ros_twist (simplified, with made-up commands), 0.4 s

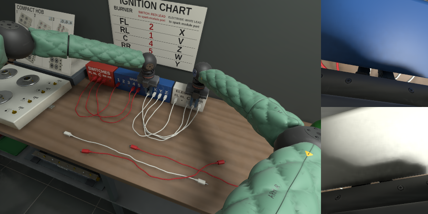R 939 -312 54, 0 0 -100, -3 -100 0, 14. L 950 -48 53, 11 -1 -99, -4 -100 0, 14. Base. Camera 231 -292 663, 71 16 -69, 29 -96 7

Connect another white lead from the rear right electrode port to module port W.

right_twist: {linear: {x: 0.001, y: 0.000, z: 0.002}, angular: {x: -0.01, y: 0.01, z: 0.00}}
right_gripper: {position: 0.029}
left_twist: {linear: {x: -0.001, y: -0.001, z: 0.003}, angular: {x: 0.01, y: 0.01, z: -0.01}}
left_gripper: {position: 0.024}
cmd_vel: {linear: {x: 0.000, y: 0.000}, angular: {z: 0.000}}
